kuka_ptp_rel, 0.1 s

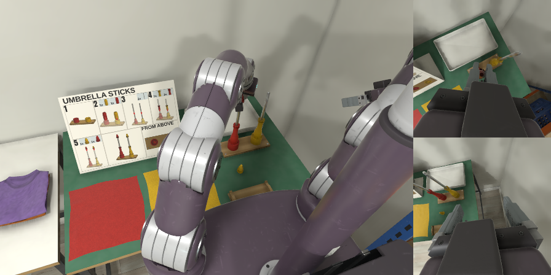R joints 69 7 24 104 64 47 -116, 343 -513 1114, 70 0 -71, 0 -100 0, 94. L joints -38 30 30 62 0 23 0, 540 -188 1057, 45 -35 -82, -62 -79 0, 17. Torso joints 745. Base. Camera -156 227 1680, 63 -26 -74, -33 -94 5

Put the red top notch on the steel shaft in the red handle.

L: PTP_REL {A1 -0.02, A2 -0.04, A3 0.06, A4 0.06, A5 -0.06, A6 -0.11, A7 0.07}
L: GRIP(49.7)
